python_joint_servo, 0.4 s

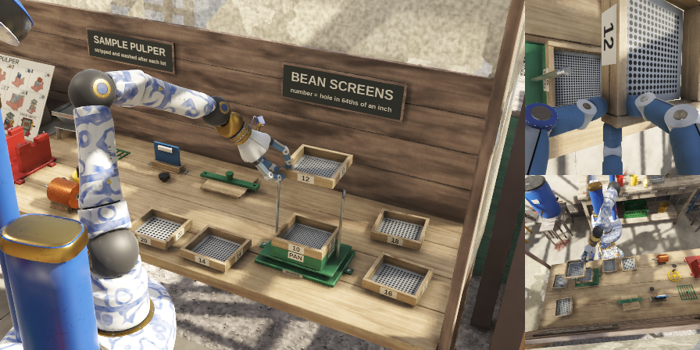R joints -45 27 -76 112 -6 27 108, 508 -267 1086, 30 -63 -72, -63 -69 34, 13, tips 0 -14 144, 13 8 145, -13 8 144. Torso joints 519. Base. Camera -932 -564 1859, 86 21 -47, 25 -97 3
arm.servo_j([-0.783, 0.465, -1.329, 1.949, -0.101, 0.466, 1.884])
arm.gripper.move(0.013)
arm.move_thumb(0.000, -0.014, 0.144)
arm.move_index(0.013, 0.008, 0.145)
arm.move_middle(-0.013, 0.008, 0.144)
torso.move(0.519)
base.move(0.000, 0.000, 0.000)

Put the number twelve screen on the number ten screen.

arm.servo_j([-0.750, 0.588, -1.263, 2.144, -0.045, 0.235, 1.958])
arm.gripper.move(0.000)
arm.move_thumb(0.000, 0.000, 0.137)
arm.move_index(-0.010, -0.004, 0.129)
arm.move_middle(0.007, -0.003, 0.131)
